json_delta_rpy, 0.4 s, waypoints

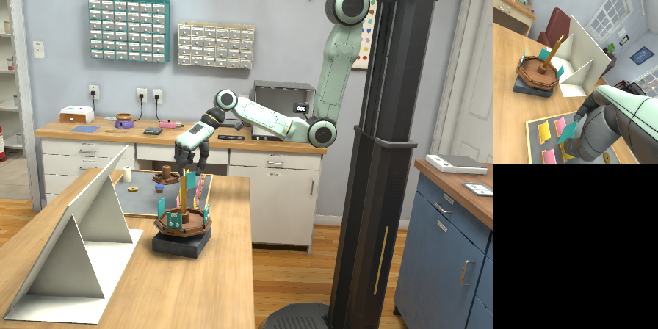R 558 31 141, 7 -6 -100, 85 53 3, 22, tips 19 27 148, 20 86 150, 8 52 86, -13 49 77. Base. Camera 639 1329 601, -19 -93 -31, -98 18 6

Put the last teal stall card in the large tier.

{"arm": {"position": {"x": 0.7, "y": 75.4, "z": 9.9}, "rotation": {"roll": 0.3, "pitch": -2.4, "yaw": -24.3}, "grip": 0.17, "thumb": {"thumb_x": 0.0, "thumb_y": 2.0, "thumb_z": 0.1}, "index": {"index_x": 0.1, "index_y": -2.1, "index_z": -0.3}, "middle": {"middle_x": -0.1, "middle_y": 0.1, "middle_z": 0.5}, "ring": {"ring_x": 0.0, "ring_y": 0.0, "ring_z": 0.4}}, "base": {"forward": -0.1, "left": 0.0, "turn_left": 0.0}}
